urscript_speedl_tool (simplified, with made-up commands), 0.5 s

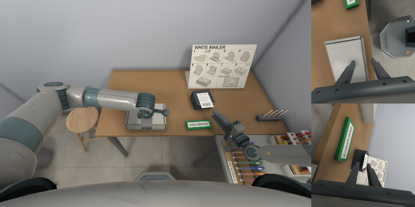R 345 671 375, -35 26 90, -9 -97 24, 29. L -40 678 321, 0 99 14, -1 14 -99, 63. Base. Head -1 56. Camera 1539, 0 83 56, 100 0 0

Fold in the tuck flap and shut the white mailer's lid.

right: speedl(in_tool([0.000, 0.002, 0.001, 0.00, 0.00, 0.00]), a=5)
right: rq_move(197)
left: speedl(in_tool([0.000, 0.001, 0.001, -0.02, 0.00, 0.00]), a=5)
left: rq_move(130)
set_base([0.000, 0.000, 0.000])
set_head([0.00, 0.00])
